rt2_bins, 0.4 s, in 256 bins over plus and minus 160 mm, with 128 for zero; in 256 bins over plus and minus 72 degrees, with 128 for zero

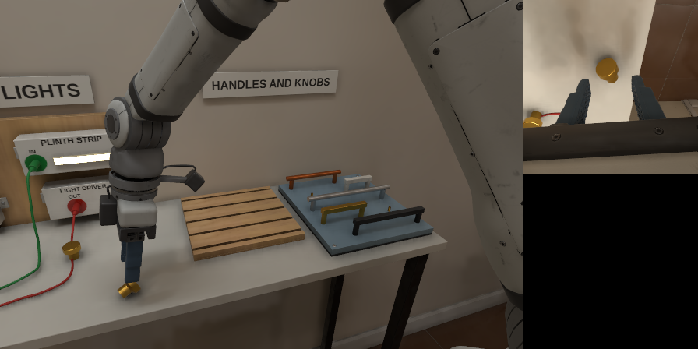R 531 237 60, -2 20 -98, -98 17 6, 46. Camera 96 317 412, 71 -55 -43, -60 -80 3

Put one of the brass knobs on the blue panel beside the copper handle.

0 130 117 117 159 121 147 148
